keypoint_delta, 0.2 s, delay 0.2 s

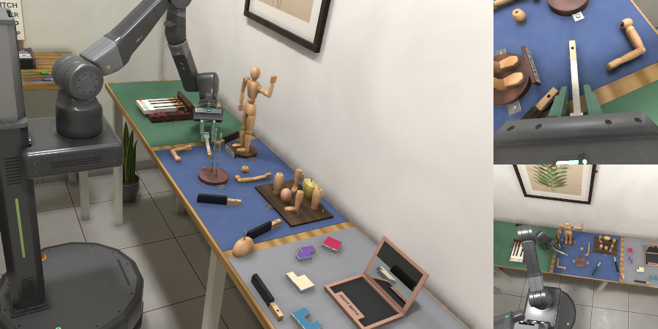R -46 776 1561, 10 80 -60, -99 0 -16, 27. Base. Camera 799, 6 48 87, 99 -13 0

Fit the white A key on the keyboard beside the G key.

R499500501474500495527500503 B500500500
